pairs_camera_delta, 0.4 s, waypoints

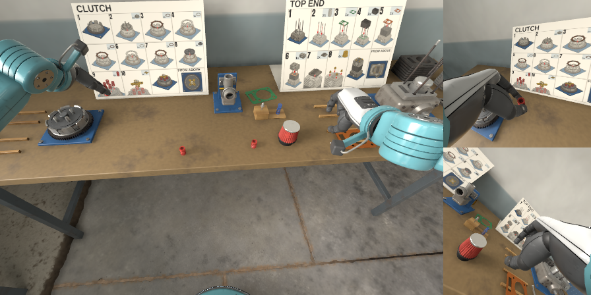R 272 -73 511, 4 20 98, 1 -98 20, 21, tips 15 21 125, 16 72 125, 7 43 74. L -332 -165 575, 38 22 90, 71 56 -43, 5, tips 15 -31 124, 16 -58 125, 7 -45 63. Base. Camera 1302, 0 -61 -79

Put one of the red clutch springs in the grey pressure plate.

R: position x=+0 y=+0 z=+0 grip=-1 thumb thumb_x=+0 thumb_y=+1 thumb_z=+0 index index_x=+0 index_y=+0 index_z=+0 middle middle_x=+0 middle_y=+1 middle_z=+0 | L: position x=-137 y=+37 z=+17 rotation rx=-0.1 ry=-1.7 rz=-2.2 grip=-5 thumb thumb_x=+1 thumb_y=-9 thumb_z=-2 index index_x=+2 index_y=+9 index_z=-3 middle middle_x=+0 middle_y=+0 middle_z=+0
